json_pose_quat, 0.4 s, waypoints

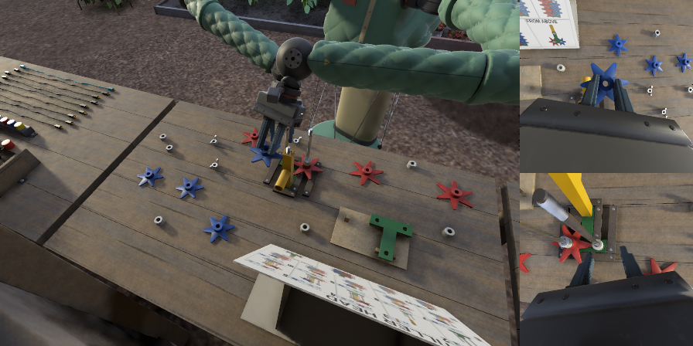R 718 127 80, 46 33 -83, 59 -81 0, 47. L 859 205 208, 56 7 -83, 12 -99 0, 26. Camera 1178 544 698, -40 -47 -79, -71 70 -6
{"right": {"position": [0.718, 0.127, 0.080], "rotation": [0.091, -0.909, -0.296, -0.280], "gripper": 0.047}, "left": {"position": [0.859, 0.205, 0.208], "rotation": [0.017, -0.954, -0.059, -0.293], "gripper": 0.026}}

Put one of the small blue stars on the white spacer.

{"right": {"position": [0.795, 0.005, 0.073], "rotation": [0.086, -0.912, -0.285, -0.282]}, "left": {"position": [0.752, 0.171, 0.219], "rotation": [0.017, -0.955, -0.058, -0.290], "gripper": 0.000}}
